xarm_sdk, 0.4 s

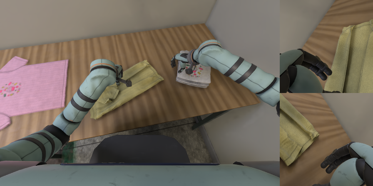R 508 -187 103, 0 0 -100, 84 54 1, 32, tips 12 18 104, 18 62 105, 3 62 105. L 430 95 117, 0 0 -100, -100 6 0, 31, tips 12 -18 104, 18 -61 105, 4 -62 105. Base. Head 0 58. Camera 96 -1 610, 47 0 -88, 0 -100 0
right.set_servo_cartesian([508.2, -187.4, 103.3, 179.7, 0.0, 122.8])
right.set_gripper_position(333)
right.move_thumb(12.2, 17.5, 104.4)
right.move_index(17.7, 61.7, 105.5)
right.move_middle(3.3, 61.8, 105.2)
left.set_servo_cartesian([429.9, 94.5, 116.8, 180.0, 0.1, -93.7])
left.set_gripper_position(331)
left.move_thumb(12.3, -17.5, 104.2)
left.move_index(17.8, -61.3, 105.1)
left.move_middle(3.6, -61.7, 105.2)
base.move(0.0, 0.0, 0.0)
head.move(0.0, 57.9)

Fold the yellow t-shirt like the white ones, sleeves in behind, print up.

right.set_servo_cartesian([509.1, -172.5, 100.5, 179.5, -0.4, 136.9])
right.set_gripper_position(336)
right.move_thumb(12.3, 17.3, 104.5)
right.move_index(17.7, 61.8, 105.4)
right.move_middle(3.3, 61.9, 105.2)
left.set_servo_cartesian([460.4, 74.6, 112.1, 180.3, -0.2, -101.7])
left.set_gripper_position(341)
left.move_thumb(12.4, -16.9, 104.2)
left.move_index(17.7, -61.4, 105.1)
left.move_middle(3.6, -62.3, 105.2)
